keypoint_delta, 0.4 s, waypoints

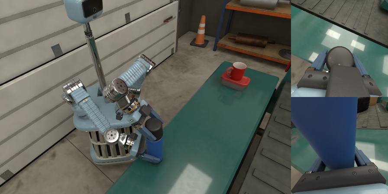R 12 751 433, 93 31 -18, -19 0 -98, 79. L 6 583 431, 64 72 -28, -40 0 -92, 75. Camera 815, -4 68 73, 100 6 0

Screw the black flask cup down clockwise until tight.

R500500500498500491502500510 L523501528417500470477500398
